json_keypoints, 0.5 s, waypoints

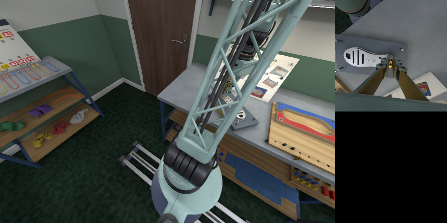R 27 -555 89, 0 0 -100, 75 -66 0, 10. Base. Camera 23 147 595, 36 -52 -77, -83 -56 0
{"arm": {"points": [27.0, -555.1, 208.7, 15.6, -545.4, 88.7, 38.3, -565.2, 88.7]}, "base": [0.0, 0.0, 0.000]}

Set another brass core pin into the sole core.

{"arm": {"points": [26.6, -556.0, 198.0, 18.9, -549.6, 78.0, 34.3, -563.1, 78.1]}}
